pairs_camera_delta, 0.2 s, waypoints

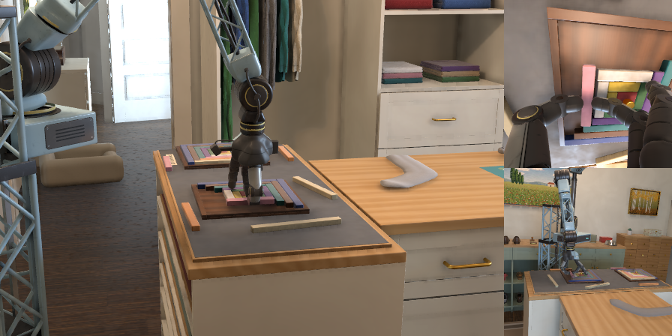R -4 78 1780, -2 93 36, -18 -36 92, 12, tips 0 -20 158, 30 105 171, 0 16 160, -30 106 171. Base. Camera 575, 0 -97 -26

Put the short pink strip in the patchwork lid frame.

position x=+4 y=+1 z=+6 rotation rx=+0.0 ry=+0.0 rz=-0.1 grip=-12 thumb thumb_x=+0 thumb_y=+3 thumb_z=-1 index index_x=+0 index_y=+0 index_z=+0 middle middle_x=+0 middle_y=-3 middle_z=-1 ring ring_x=+0 ring_y=+0 ring_z=+0 | base forward=+0 left=+0 turn_left=+0.0
